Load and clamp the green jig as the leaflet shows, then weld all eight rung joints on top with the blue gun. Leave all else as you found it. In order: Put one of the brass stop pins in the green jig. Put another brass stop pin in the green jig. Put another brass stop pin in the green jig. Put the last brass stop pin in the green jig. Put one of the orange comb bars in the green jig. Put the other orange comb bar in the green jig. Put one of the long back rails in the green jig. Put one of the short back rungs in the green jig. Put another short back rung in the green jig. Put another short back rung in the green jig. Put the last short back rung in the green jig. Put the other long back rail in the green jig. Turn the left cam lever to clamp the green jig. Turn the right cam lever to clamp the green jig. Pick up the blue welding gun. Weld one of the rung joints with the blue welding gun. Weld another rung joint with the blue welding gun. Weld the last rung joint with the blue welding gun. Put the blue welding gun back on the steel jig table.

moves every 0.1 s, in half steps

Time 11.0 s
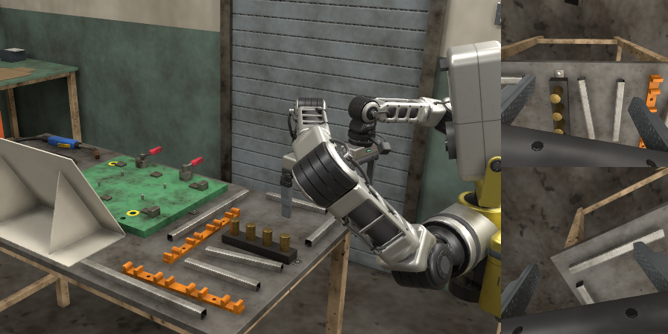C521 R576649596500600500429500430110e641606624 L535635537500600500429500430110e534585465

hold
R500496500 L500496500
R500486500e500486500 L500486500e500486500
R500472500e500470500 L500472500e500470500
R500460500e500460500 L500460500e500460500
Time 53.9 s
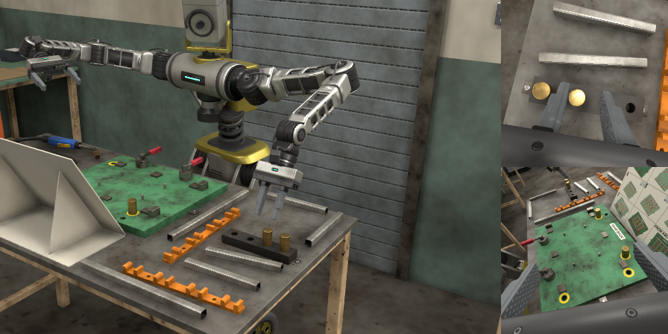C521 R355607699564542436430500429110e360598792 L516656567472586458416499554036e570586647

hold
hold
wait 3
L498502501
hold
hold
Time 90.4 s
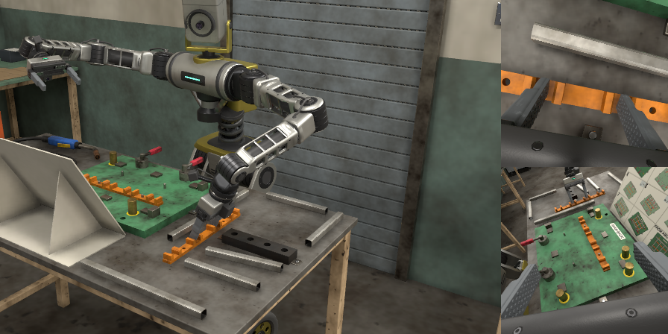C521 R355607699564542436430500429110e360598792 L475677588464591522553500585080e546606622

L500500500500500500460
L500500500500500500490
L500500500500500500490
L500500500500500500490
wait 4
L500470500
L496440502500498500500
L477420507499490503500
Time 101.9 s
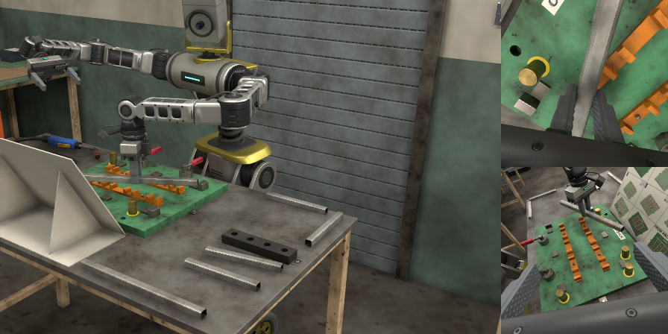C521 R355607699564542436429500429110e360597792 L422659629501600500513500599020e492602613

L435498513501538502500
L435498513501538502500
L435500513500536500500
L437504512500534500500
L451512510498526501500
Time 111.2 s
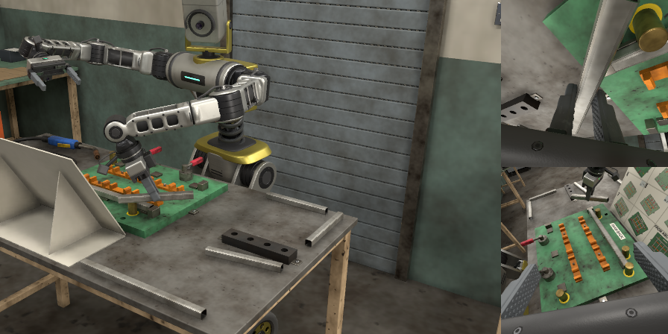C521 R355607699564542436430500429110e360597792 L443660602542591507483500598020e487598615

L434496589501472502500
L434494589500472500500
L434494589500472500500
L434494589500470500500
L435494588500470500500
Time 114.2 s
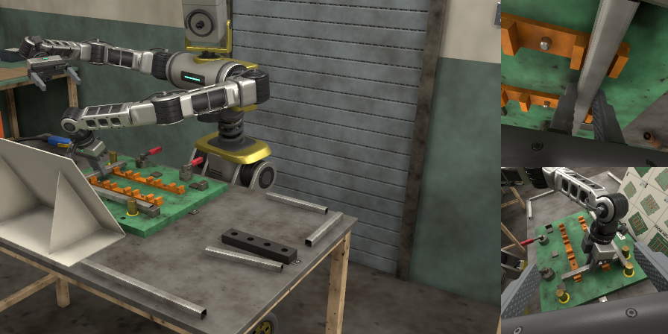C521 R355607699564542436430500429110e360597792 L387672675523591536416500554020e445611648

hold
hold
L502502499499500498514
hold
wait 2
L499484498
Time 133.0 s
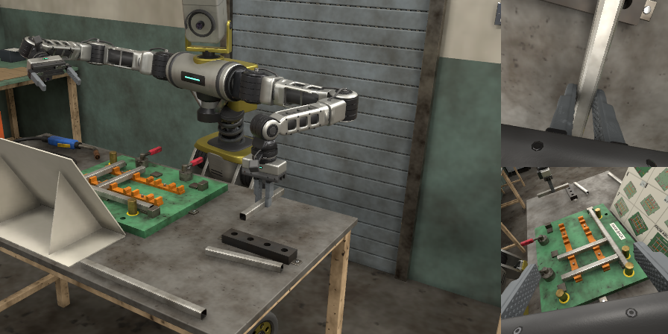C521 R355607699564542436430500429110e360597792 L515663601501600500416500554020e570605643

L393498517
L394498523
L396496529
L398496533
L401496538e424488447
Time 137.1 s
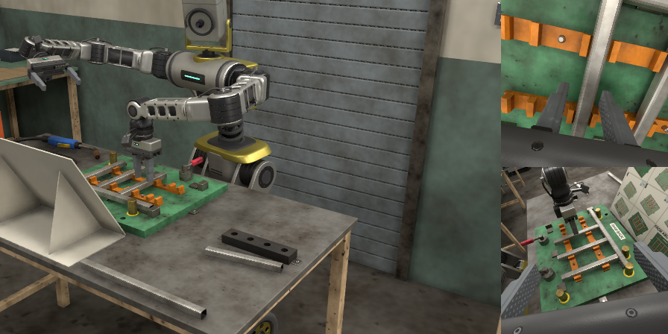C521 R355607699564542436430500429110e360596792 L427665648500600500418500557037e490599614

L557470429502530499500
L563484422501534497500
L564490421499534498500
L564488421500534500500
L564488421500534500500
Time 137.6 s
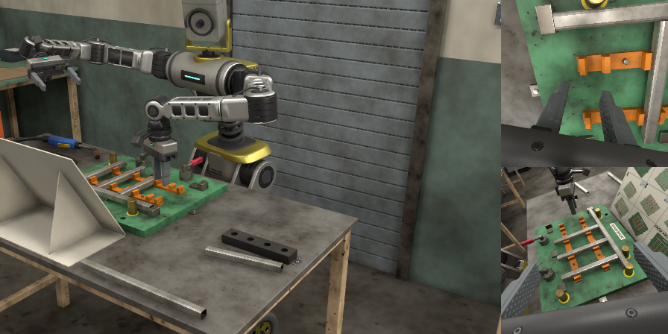C521 R355607699564542436430500429110e360597792 L444659627500600500440500580037e514598612

L564488421500534500500
L564488421500534500500
L564490419497534499500
L564490421497534499500
L564488421500534500500
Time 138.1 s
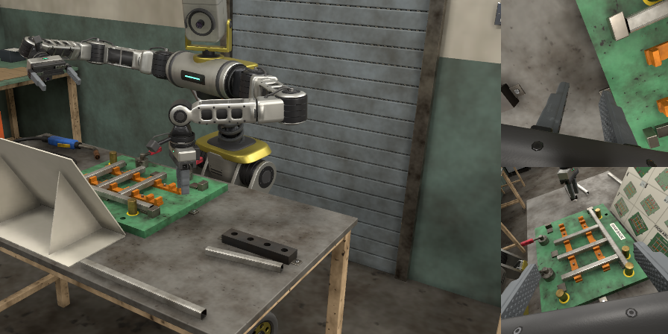C521 R355607699564542436430500429110e360596792 L462656605500600500468500595037e533599616

L564488421500534500500
L563490422499534498500
L563490422499534498500
L564488421500534500500
L564488419500534500500
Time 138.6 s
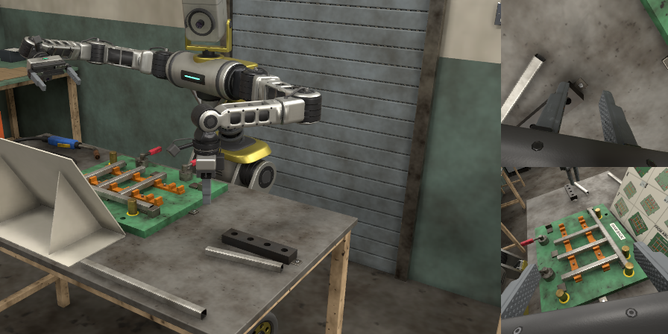C521 R355607699564542436429500429110e360596792 L479653583500600500499500600037e542599619

L564490419497534499500e504492505
L563490422497534499500
L562486424500534500500
L556490432500530500500
L547492440497526499500
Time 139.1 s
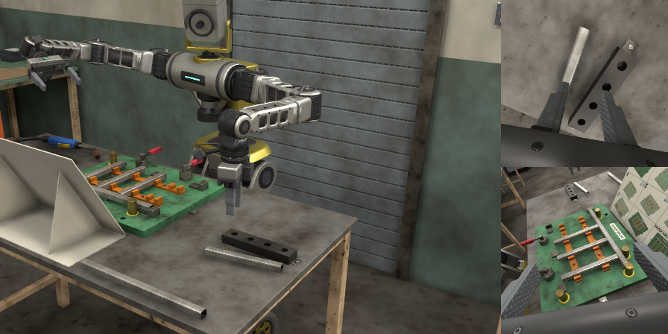C521 R355607699564542436429500429110e360597792 L497650562499600501529500596037e541598619

L534494455497520499500
L522496472499514498500
L511498486
hold
hold
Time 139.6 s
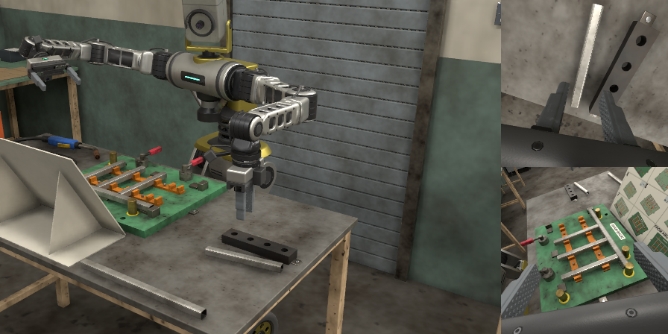C521 R355607699564542436430500429110e360597792 L502649555500600500540500592037e538598618

hold
hold
L500524500
L500548500
L500570500
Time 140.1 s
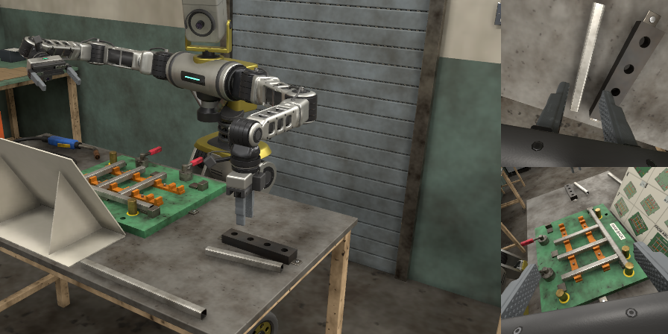C521 R355607699564542436430500429110e360597792 L502654555500600500540500592037e538599618

L500582500
L500578500
L499568498
L500558500
L500550500
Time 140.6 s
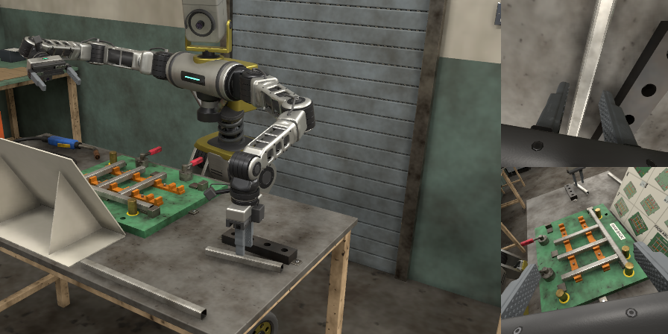C521 R355607699564542436430500429110e360597792 L502674555500600500540500592037e537605617

L500538500
L500528500
L500516500
hold
hold
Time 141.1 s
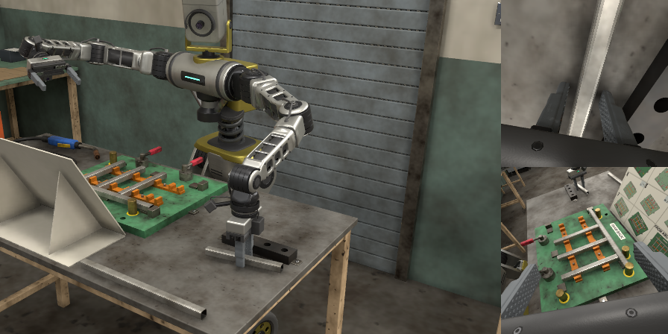C521 R355607699564542436430500429110e360597792 L502680555500600500540500592037e535607617

L500498500501500502463
hold
L500500500500500500500
hold
hold
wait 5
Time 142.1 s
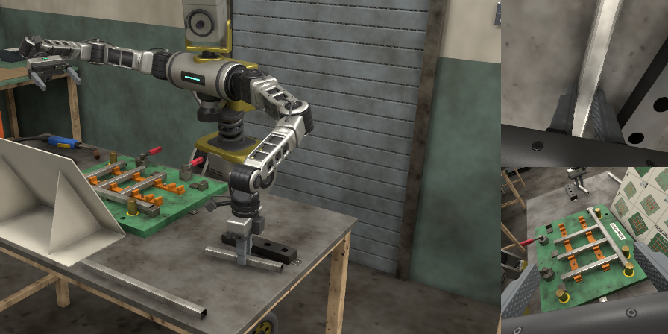C521 R355607699564542436430500429110e360597792 L502680555499600500540500592020e536607617

L498472501
L497444504e512474501
L485426520500490500500
L472424540500480500500
L458450557500472500500
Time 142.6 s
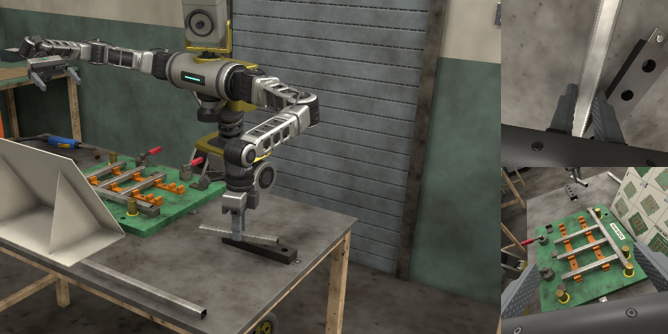C521 R355607699564542436430500429110e360597792 L498664561500600499530501595020e540602618

L450480572500466500500
L446496578502462499500
L444496579501462502500
L444496579501462502500
L444498579503462501500
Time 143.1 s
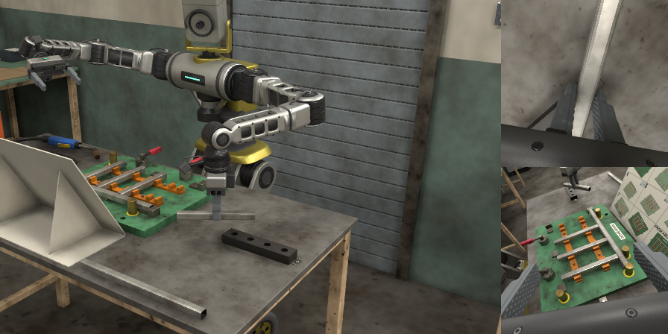C521 R355607699564542436430500429110e360597792 L483663583500600499495501600020e544601621

L444498577502462499500
L444496577500462500500
Re499500498 L446496578501462502500e480492490
L446496578501462502500
L445496577502462499500
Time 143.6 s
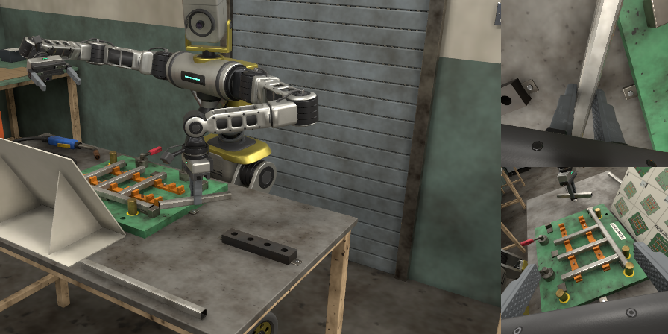C521 R355607699564542436430500429110e360597792 L469662602499600499463500593020e539600618

L444498577502462499500
L444496579500462500500
L446496578500462500500
L446496578501462502500e438492485
L445498577501462502500e434490487
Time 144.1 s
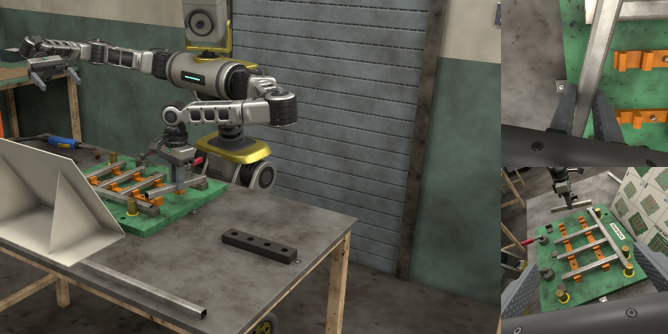C521 R355607699564542436430500429110e360597792 L454662624500600500433500574020e525600613

L450498572500464500500e429492489
L456500565500468500500e437498492
L467510547501476502500e450502497
L481518526503486501500
L492510511
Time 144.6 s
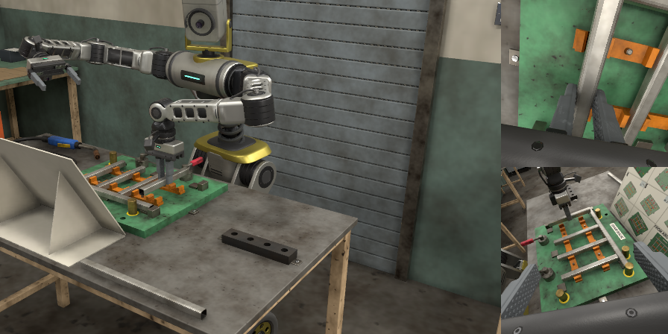C521 R355607699564542436430500429110e360597792 L443664639500600500416500555020e510599612

hold
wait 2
L500500500
L500502500
L503516501
L504528500497500499500
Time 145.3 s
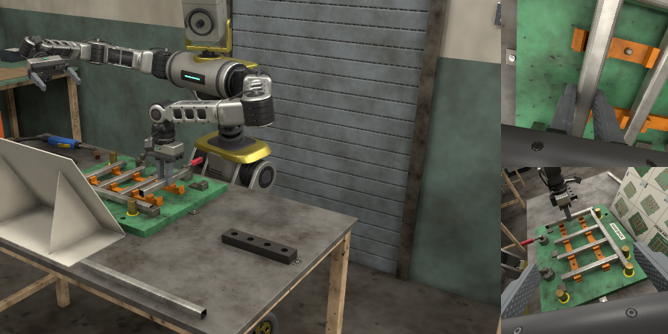C521 R355607699564542436430500429110e360597792 L443666639500600500416500555020e509600612

L502530499
L500526500500500500500
L499522498
L499516498
L499508498
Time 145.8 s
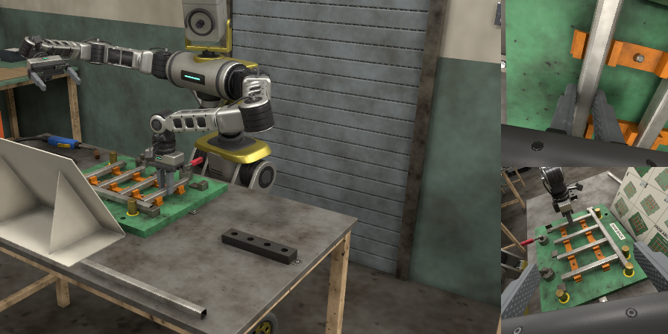C521 R355607699564542436430500429110e360597792 L443672638500600500416500555020e509603612

hold
hold
L500502500500500500514
hold
hold
hold
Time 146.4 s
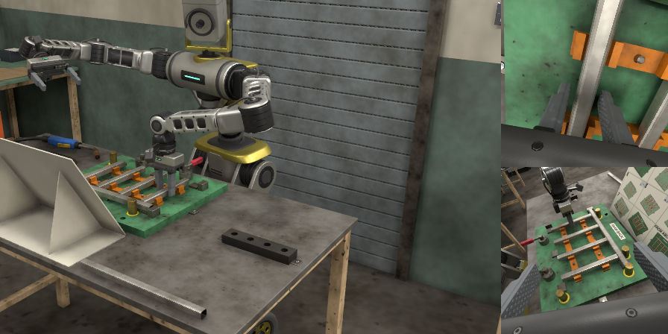C521 R355607699564542436430500429110e360597792 L443673638500600500416500554034e509604612

L500494500
L500472500
L500446496498500501540
L499434470493500503540
L498440439488500508540
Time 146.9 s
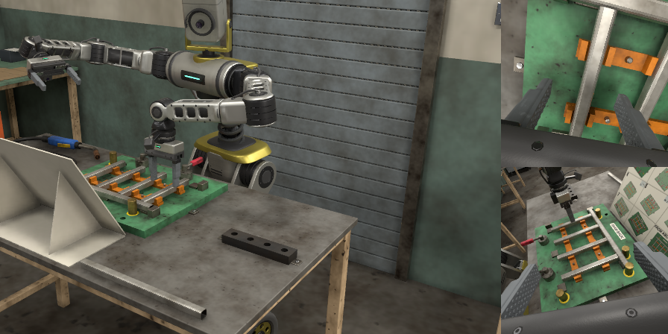C521 R355607699564542436430500429110e360597792 L443661634498600496416500555088e511599612

L496468411485500509536
L496494393480500514500
L497506386478500515500
L497506386477500513500e533502504
L495506385477500513500e524500504
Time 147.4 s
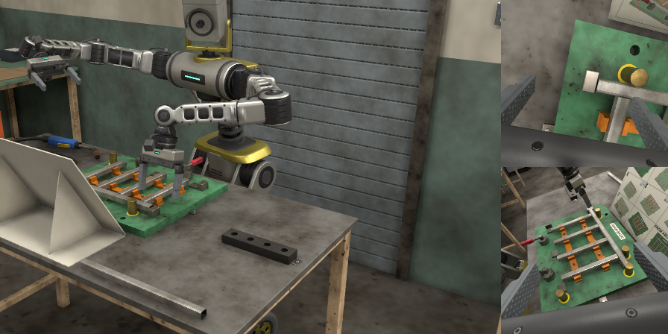C521 R355607699564542436429500429110e360597792 L442660604486596478416500555110e521599613

L495506385476500516500
L495506387476500516500
L497506386476500516500
L495506387476500516500
L495506387476500516500
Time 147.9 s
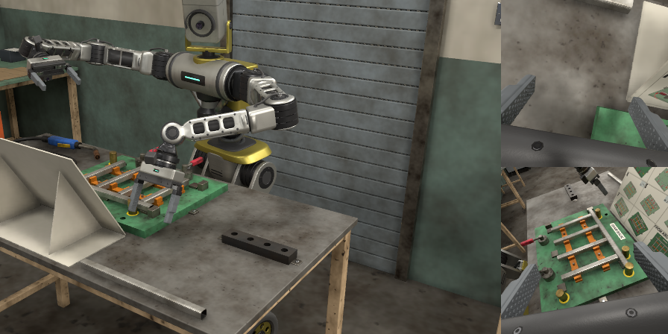C521 R355607699564542436429500429110e360597792 L441661573473587458416500555110e525602613

L495504387476500516500
L495504387476500516500e488508497
L495504387478500515500
L494502388476500516500
L495504390476500516500
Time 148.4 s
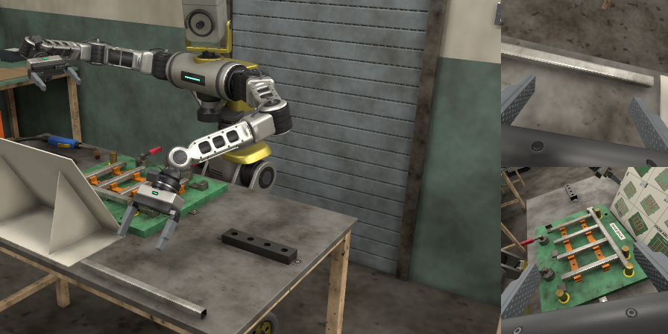C521 R355607699564542436429500429110e360597792 L440662542462571441416500554110e521605613

L495504392478500515500
L496504402480500514500
L496502416482500513500
L497500437485500509500
L497500457489500505500
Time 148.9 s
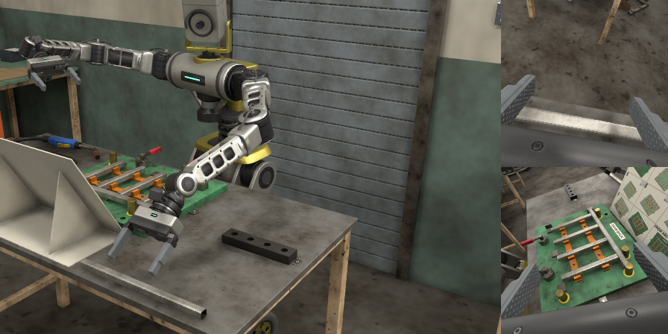C521 R355607699564542436429500429110e360597792 L440663519456557431416501554110e509612612

L496500478
L497502493499500503500
hold
L500500500
L500502500
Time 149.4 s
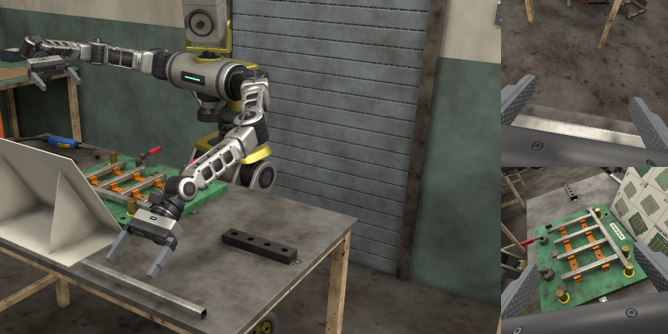C521 R355607699564542436430500429110e360597792 L440663518455556430416500554110e506614612

L500522500
L498544501
L498554501
L499552503
L505538511
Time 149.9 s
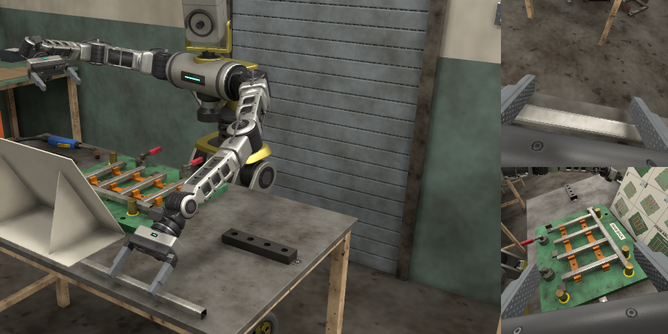C521 R355607699564542436430500429110e360597792 L440675518455556430416500554110e501620614

L513520518
L522508527e549476492
L525506539502500499500e565478496
L528506546e571494500
L532506549
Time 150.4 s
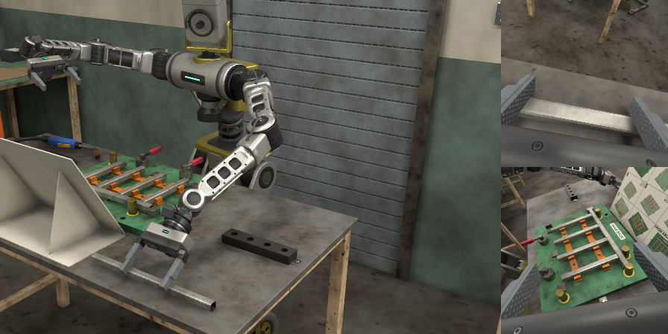C521 R355607699564542436430500429110e360597792 L446676527455555430416500554110e515617613

L532506549
L531506547
L531504547
L532504549
L531504547
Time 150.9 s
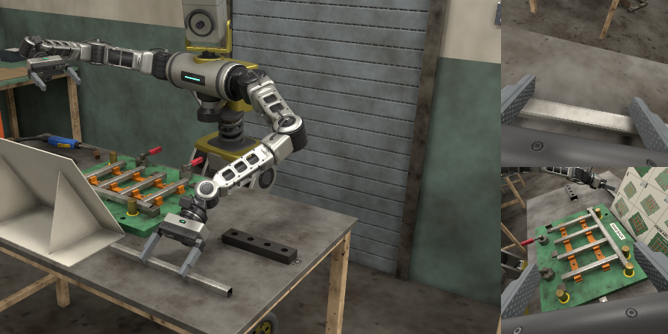C521 R355607699564542436430500429110e360597792 L453676539455555430416500554110e532618617

L531504547
L529504542
L522504534
L512504521
hold
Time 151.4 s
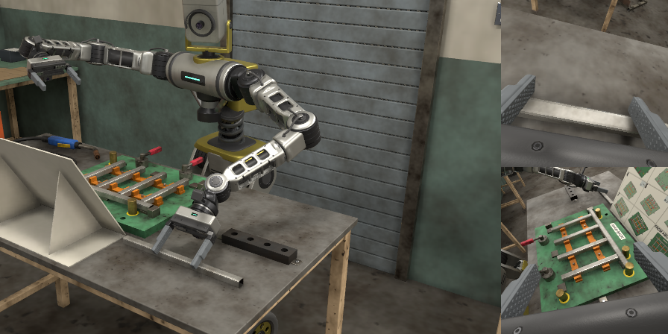C521 R355607699564542436430500429110e360597792 L459676549455555430416500554110e541616621

L503504501
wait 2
L503486501
L503462501501502497460
L498448501501510493460e511466499
L496454502504520485460
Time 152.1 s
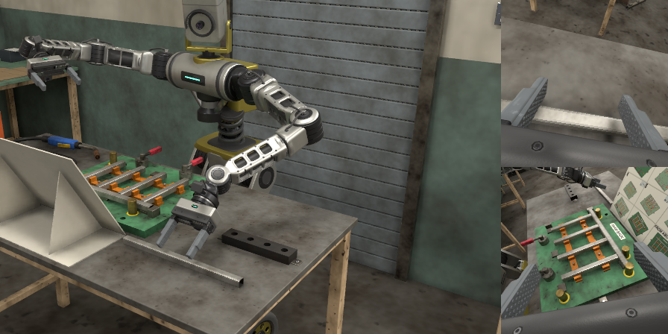C521 R355607699564542436430500429110e360597792 L460669549454557432418502557070e543612621

L497466504504526480466
L500478504505530478500
L500486504505530478500
L499488503505530478500
L500490504505530478500
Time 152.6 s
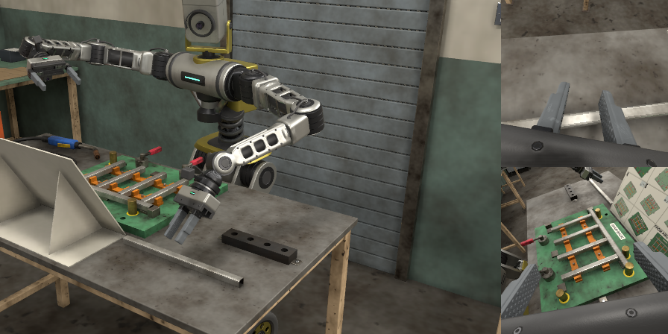C521 R355607699564542436430500429110e360597792 L459663550451570448437513577036e543607620

L498488505505532478500
L498488505505532478500
L501488506505530478500
L503488505503530479500
L502488504503530479500
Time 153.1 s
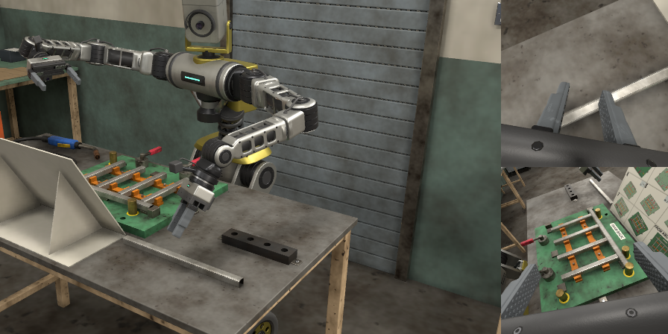C521 R355607699564542436430500429110e360597792 L460659552454581465466520592036e539605618

L502488504505530478500
L502488504505530478500
L504488503505530478500
L504488503505528478500
L504488503503528479500
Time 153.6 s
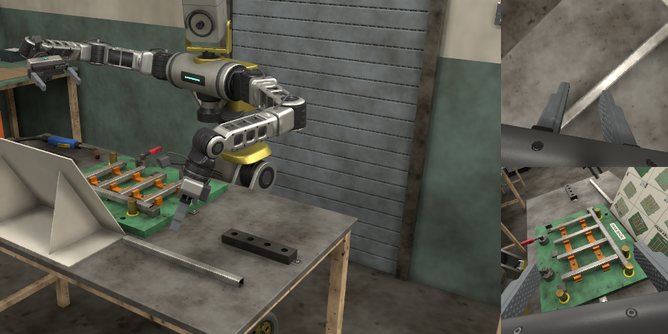C521 R355607699564542436430500429110e360597792 L460656552464591481497519598036e530603615

L504486503503530479500
L504486505505530478500
L504488503504528476500
L504488503504528476500
L505486502505530478500
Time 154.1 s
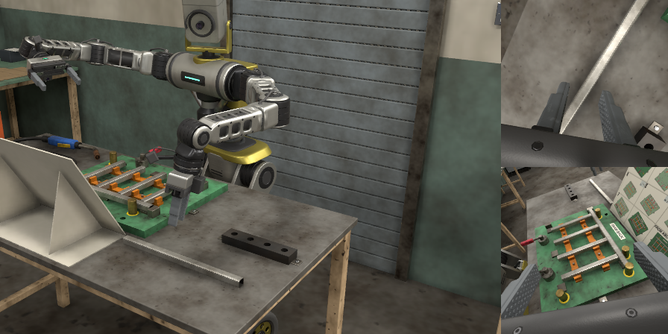C521 R355607699564542436430500429110e360597792 L461653553479597492525514596036e519600612

L505486502503530479500
L505486502503528479500
L505488502504526480500
L503490501504522485500
L502494499502512490500
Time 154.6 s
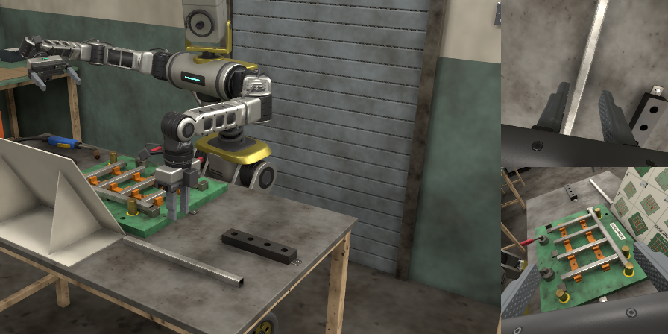C521 R355607699564542436429500429110e360597792 L463649554498600500553501585036e507597612

L502498499500504496500
hold
L500500500
hold
L500516500
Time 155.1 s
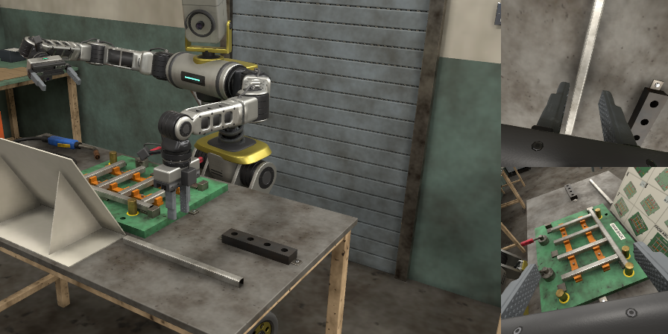C521 R355607699564542436430500429110e360597792 L463649554500600500555500584036e506597612

L500540500
L502564499
L501580497
L501582497
L502572499
